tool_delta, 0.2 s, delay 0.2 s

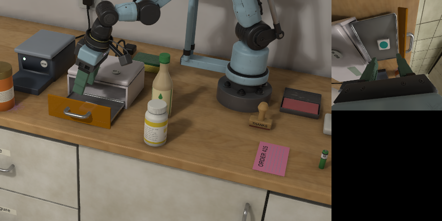R -170 671 1232, -28 96 9, -30 0 -95, 53. Camera 760, 3 51 86, 100 -7 0

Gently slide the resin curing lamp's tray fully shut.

R501576483500500500500
